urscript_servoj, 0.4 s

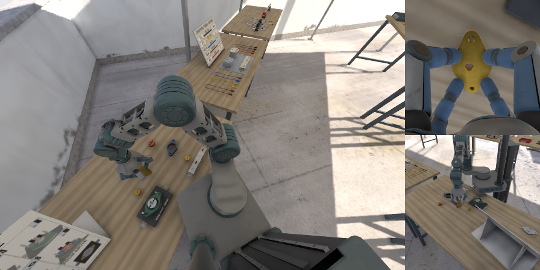R joints 18 -90 26 103 0 50 -37, 340 323 72, 0 0 -100, -33 94 0, 47, tips 0 -35 156, 33 0 156, 0 31 156, -32 0 156. Torso joints 578. Base. Camera 5 134 718, 51 -23 -83, -41 -91 0
servoj([0.3144, -1.5723, 0.4593, 1.8058, 0.0033, 0.8707, -0.6493])
rq_move(181)
set_thumb([0.000, -0.035, 0.156])
set_index([0.033, 0.000, 0.156])
set_middle([0.000, 0.031, 0.156])
set_ring([-0.032, 0.000, 0.156])
set_torso([0.578])
set_base([0.000, 0.000, 0.0000])

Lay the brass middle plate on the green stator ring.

servoj([0.2603, -1.7570, 0.2343, 1.9282, -0.0005, 0.9768, -1.1043])
rq_move(204)
set_thumb([0.000, -0.013, 0.147])
set_index([0.001, 0.000, 0.140])
set_middle([0.000, -0.002, 0.138])
set_ring([0.000, 0.000, 0.139])
set_base([0.000, 0.000, 0.0001])
